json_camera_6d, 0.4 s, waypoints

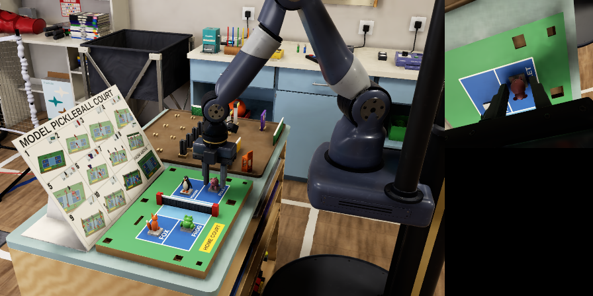R -22 94 1173, -1 90 44, 95 15 -29, 38. Base. Camera 656, 1 -90 -44
{"arm": {"position": [-0.022, 0.094, 1.173], "rotation": [0.324, -0.409, 0.853, 0.946, 0.154, -0.286], "gripper": 0.038}, "base": [0.000, 0.000, 0.000]}

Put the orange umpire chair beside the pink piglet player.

{"arm": {"position": [-0.001, 0.027, 1.173], "rotation": [0.410, -0.394, 0.823, 0.912, 0.192, -0.363], "gripper": 0.038}, "base": [0.000, 0.000, 0.000]}
